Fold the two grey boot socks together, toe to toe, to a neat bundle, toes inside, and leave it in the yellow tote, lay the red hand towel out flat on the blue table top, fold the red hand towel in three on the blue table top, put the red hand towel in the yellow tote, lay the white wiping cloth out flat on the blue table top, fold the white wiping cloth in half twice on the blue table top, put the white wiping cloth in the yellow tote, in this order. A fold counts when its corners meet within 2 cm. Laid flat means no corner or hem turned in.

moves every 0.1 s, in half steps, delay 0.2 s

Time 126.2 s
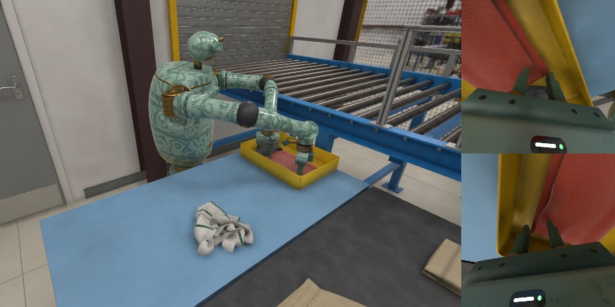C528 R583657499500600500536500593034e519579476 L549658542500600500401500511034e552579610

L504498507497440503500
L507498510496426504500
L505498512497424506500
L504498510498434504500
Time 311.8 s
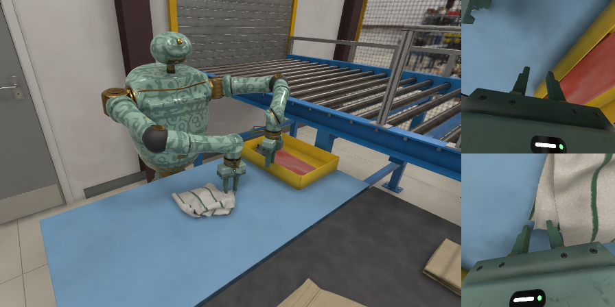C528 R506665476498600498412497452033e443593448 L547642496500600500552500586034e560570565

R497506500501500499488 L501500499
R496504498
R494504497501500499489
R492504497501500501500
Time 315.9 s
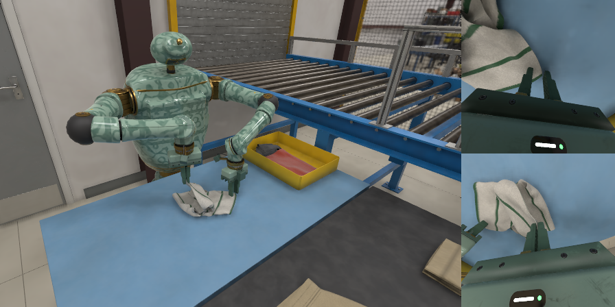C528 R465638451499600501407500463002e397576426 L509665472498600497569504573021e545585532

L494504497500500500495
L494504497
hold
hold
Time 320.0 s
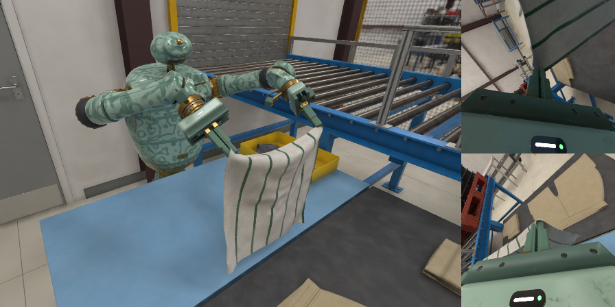C528 R506568374565549442424546454002e405564429 L567569424543549424531571563002e544557536

hold
hold
L500498500
hold
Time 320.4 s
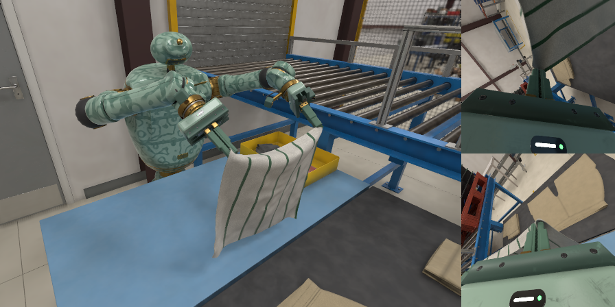C528 R506568374565549442424546454002e405564429 L567569424543549424531571563002e544557536

hold
hold
hold
hold
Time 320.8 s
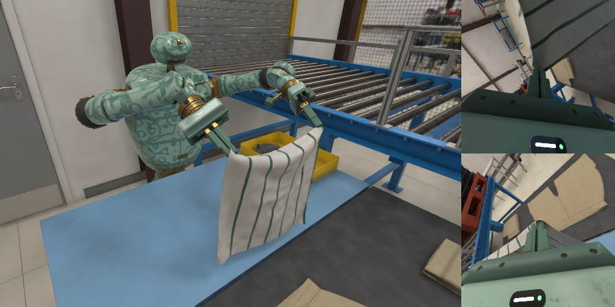C528 R506568374565549442424546454002e405564429 L567569424543549424531571563002e544557536

hold
hold
hold
hold
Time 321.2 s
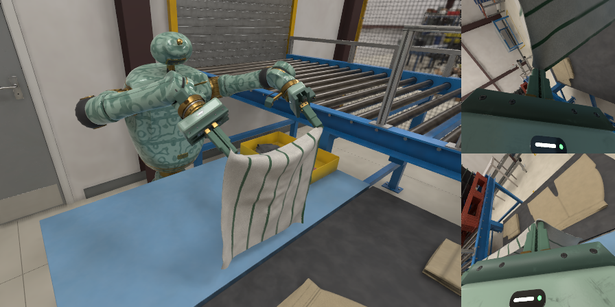C528 R506568374565549442424546454002e405564429 L567569424543549424531571563002e544557536

hold
hold
hold
hold
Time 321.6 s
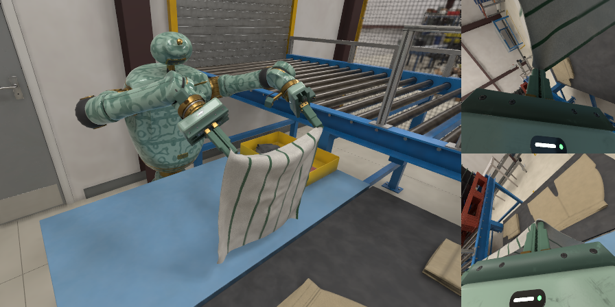C528 R506568374565549442424546454002e405564429 L567569424543549424531571563002e544557536

hold
hold
hold
hold
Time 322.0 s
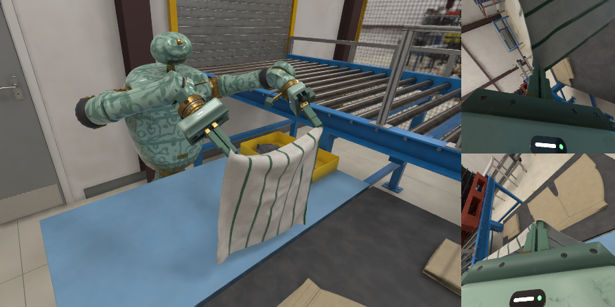C528 R506568374565549442424546454002e405564429 L567569424543549424531571563002e544557536

hold
hold
hold
hold
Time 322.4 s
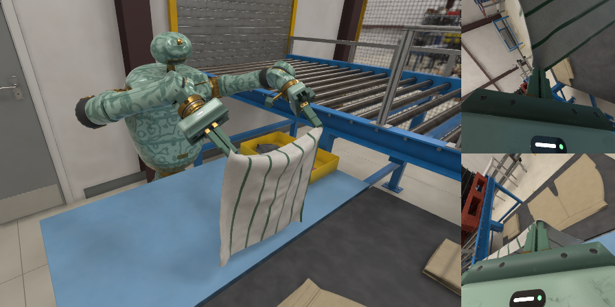C528 R506568374565549442424546454002e405564429 L567569424543549424531571563002e544557536

hold
hold
hold
hold
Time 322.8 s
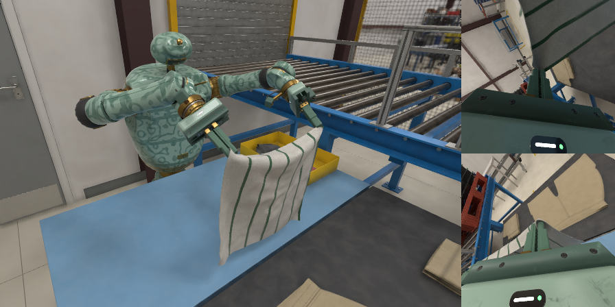C528 R506568374565549442424546454002e405564429 L567569424543549424531571563002e544557536

hold
hold
hold
hold
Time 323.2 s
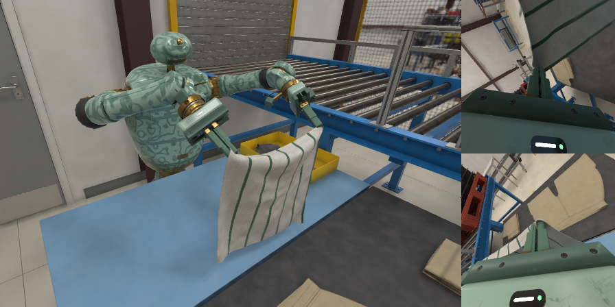C528 R506568374565549442424546454002e405564429 L567569424543549424531571563002e544557536

R495502507 L494502508
R488506514501500501500 L490506515501500501500
R481512523504500504500 L484512523504500504500
R475518532505500506500 L475518532507502505500
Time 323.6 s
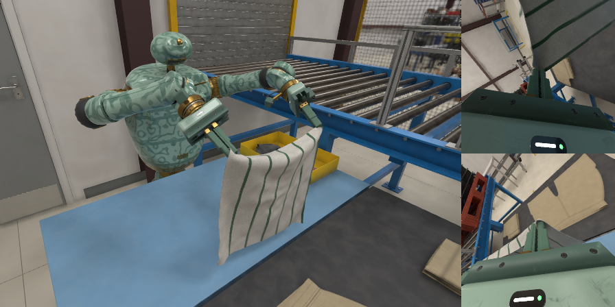C528 R506568375565549442424546454002e405564429 L567570424543549424531571563002e545557537

R467526538508498506500 L466526540508502506500
R461532547511498509500 L461532547511500509500
R454542556514500512500 L455540555514500509500
R449548563515500513500 L449548563515502510500
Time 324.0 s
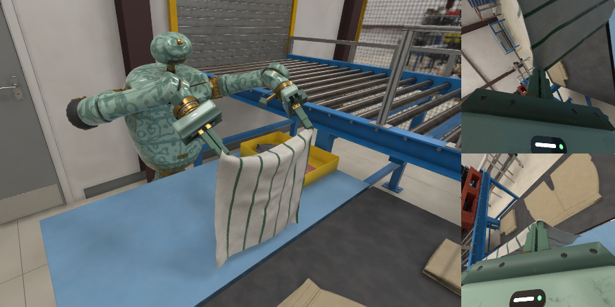C528 R500572381564553444423545455002e398565427 L562574431541554426529569566002e548556542

R443558571515498516500 L443556571518502513500
R436566578516498518500 L438564577521500514500
R432574579520498519500e453504502 L435572580524500514500
R435576580520500519500 L435576580525502515500e513516523
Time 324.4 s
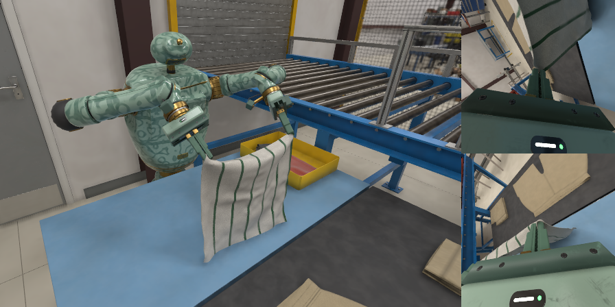C528 R489583395558564450419542459002e388566427 L551585444535565432524564573002e552556550

R436580581519500521500 L436580581525502515500
R436584578519498523500 L439582578524500514500
R438586577519498523500 L438584577525500512500
R439586576520500522500 L438586577526500514500
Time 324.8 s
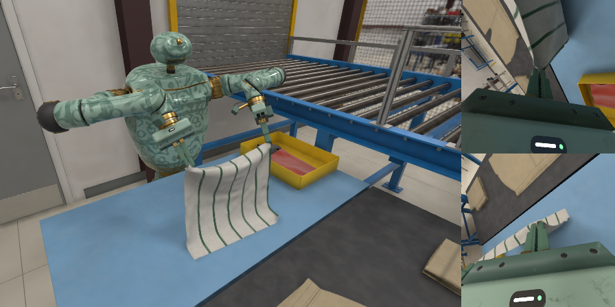C528 R475600413549578460414535464002e377568427 L537601462528578444519552583002e555559556

R438588574519500523500 L439588576526500514500
R439588576519500523500 L441588574526500514500
R439588576518500522500e493522501 L441588574526500514500
R439588573518500522500e496522501 L441588574525500512500
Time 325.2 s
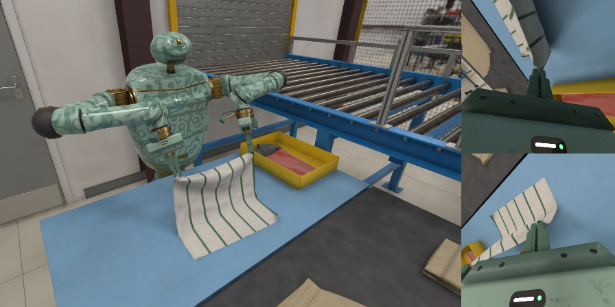C528 R462619429535589472409525467002e372573428 L523620479520589460515538591002e557564557

R441584571518500522500 L443584571525500512500
R444580569518500522500 L445580567525500512500
R449572563515500519500 L448572562522500509500
R457564556515500516500 L455564555518500508500
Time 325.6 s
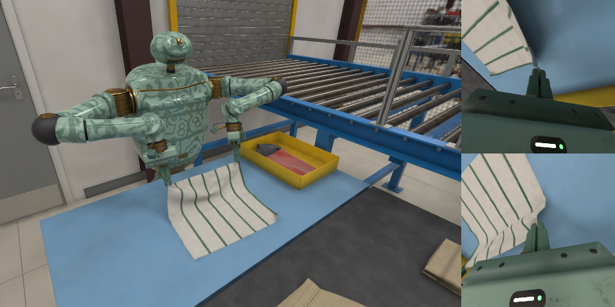C528 R449638445520597484406514470002e371579428 L510639495511597477511521597002e557572555

R463556548512500513500 L463554548515500508500
R467546541509500513500 L467546541514500509500
R473536533507500510500 L473538533511500506500
R478530526507500507500 L479530525508500503500
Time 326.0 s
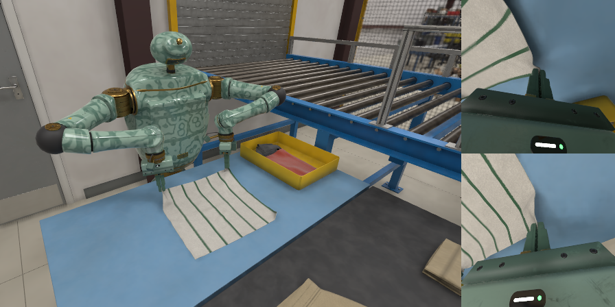C528 R439654458507600494404505471002e372586428 L500654507504600492510508599002e556581550

R484520518505500506500 L485520519506500503500
R490512512504500504516 L490512515506500503516
R485506511505500506500 L494504517508500506500
R480500511510500507533 L495500521511500509533
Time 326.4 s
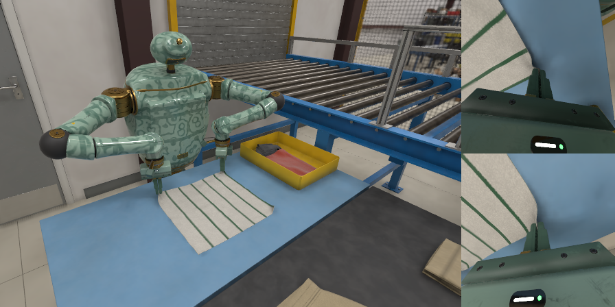C528 R434660464501600499404500472002e373590428 L495661513501600499510501599002e555587549

R477498510512500510500 L495498524512500510500
R478498509512500510500 L493498522511500509500
R487498507 L497498514505500506500
hold
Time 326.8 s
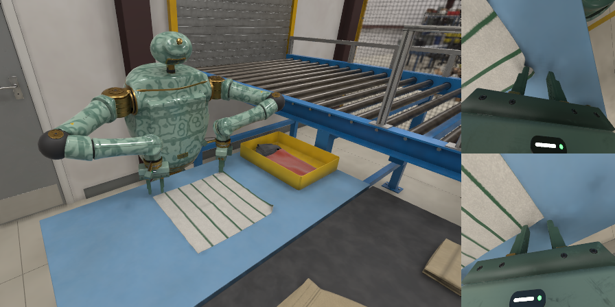C528 R429661466494600507404496471036e370591429 L494662518494600507510493599036e556588552

L499500501
hold
hold
hold
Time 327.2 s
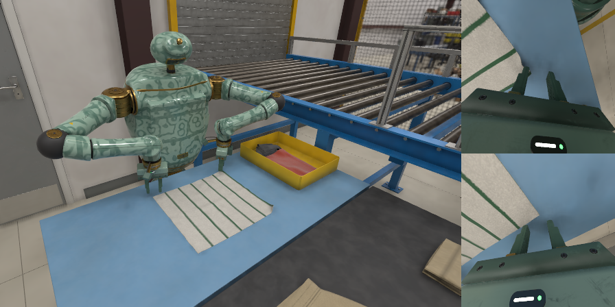C528 R428661467493599509404495471036e370591429 L493662519492599509511492599036e556588552

R510468488501492499500e502474496 L510468488500492500500
R524440467500484497500 L525440468500480497500
R548454437499472493500 L548454437499462496500
R568482412499460490497 L567480411497444494497
R579494400499454490500 L577492398496436496500
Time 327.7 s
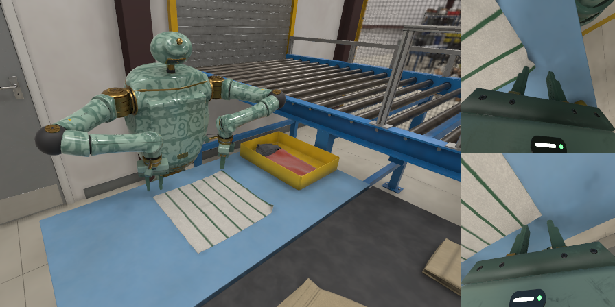C528 R431654463493599509406497466036e370586428 L496655516493599508503492600036e557584553

R579496397498452489500 L578494395494436497500
R577494398496452487500 L579494397494436497500
R577494398495452488500 L579494397495436494500
R579496397495452488500 L578494395493436495500
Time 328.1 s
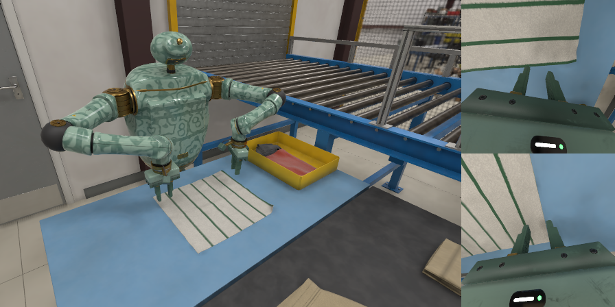C528 R447652442498600508423503437033e378582426 L512652494492600503459494591033e556583551

R579496397495452488497 L578496395493436498500
R577494398492452488500 L579496397494436500500
R577496398490454490500 L577494398494436500497
R572502407492456491500 L572498404492440500500
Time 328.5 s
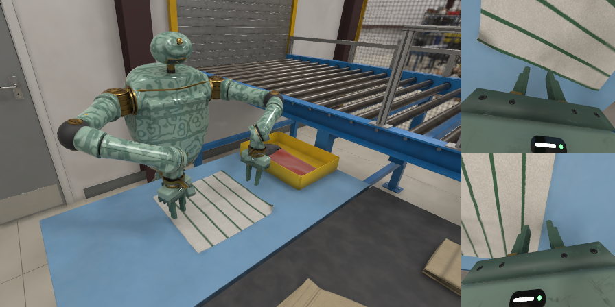C528 R464651419504600506451507413030e392581426 L530652471494600497420496560033e552585542

R563508417492462491500 L563508415492448500500
R540522446492476494500 L540522446496466498500
R516534477494490497500 L516532479497486497500
R504524496 L503522494497496497500
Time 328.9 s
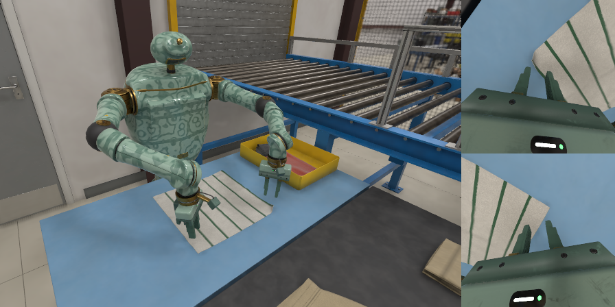C528 R480651399509599504483505402030e411583429 L546652450494599492402496519030e540587526

R501508501 L501508499
hold
hold
L491510503499500493500
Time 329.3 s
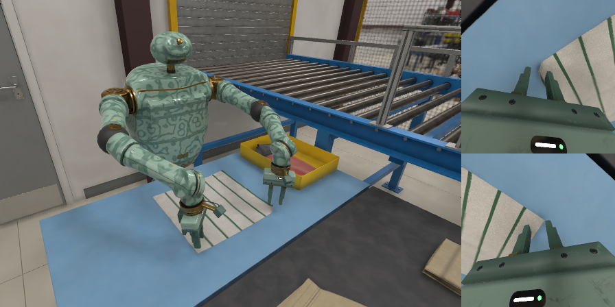C528 R482656396511599502488503401030e415586430 L548657448495599490401497513030e536590523

L486522502499500487500
L493526501499500490500
L503526500
L516518499
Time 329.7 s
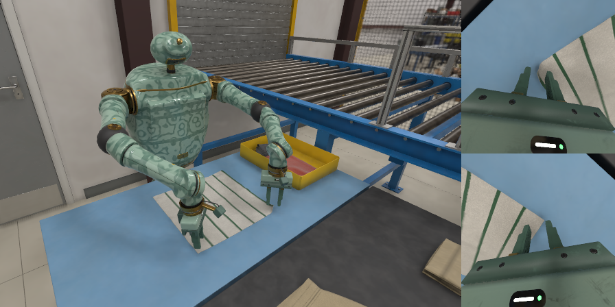C528 R482656396511599502487503401030e415586430 L547659448500599490401502513030e537591524

L523506498
L520500498499500499500
L516500499
L508500500
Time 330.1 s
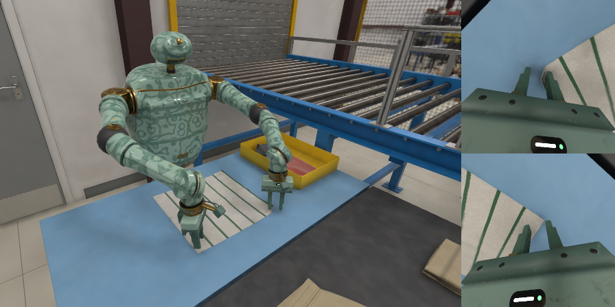C528 R482656396511599502487503401030e415586430 L550663447502599490401503513030e535594522

L503498500
hold
hold
L499500501
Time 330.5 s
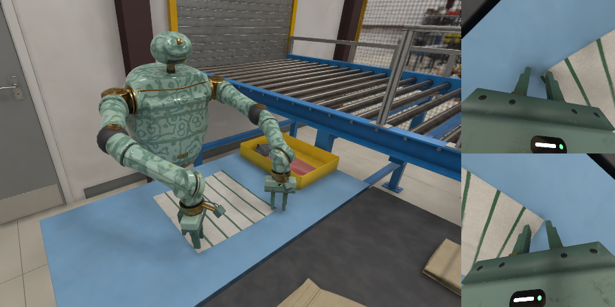C528 R482656396511599502487503401030e415586430 L552664447502599489401504513030e534594522

L499504501
L500508500
L500506500
L499504501
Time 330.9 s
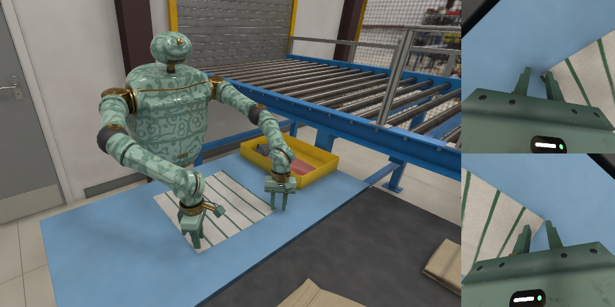C528 R482656396511599502487503401030e415586430 L552664447503599489401504513030e534594522

hold
L500502500
hold
hold
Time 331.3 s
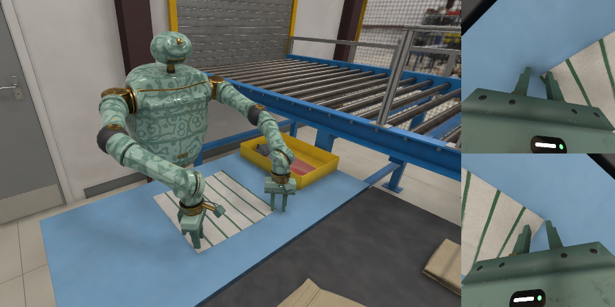C528 R482656396511599502487503401030e415586430 L552665447502599489401504513030e533595522

L496482501501500501500
L491466503501500504500
L486462505501500507500
L480468505501500510500
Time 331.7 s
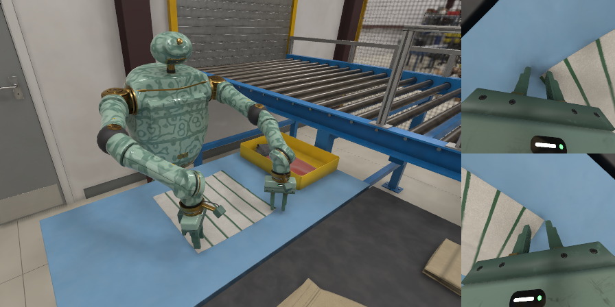C528 R482656396511599502487503401030e415586430 L551663447501599490401503513030e533594521

L484482504
L494492503500500503500
hold
hold
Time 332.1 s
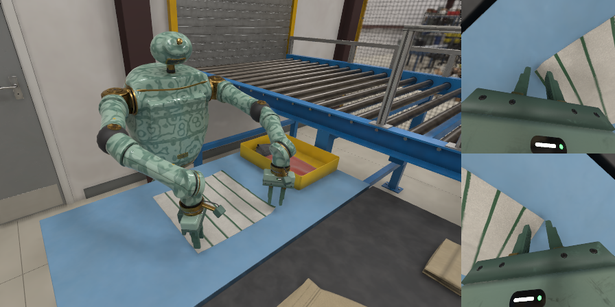C528 R482656396511599502487503401030e415586430 L548658448496599490401498513030e536591523

R500502500 L499504499
R503526494500498500500 L500526497
R505550490 L502548496499500501500
R505548493 L501546499
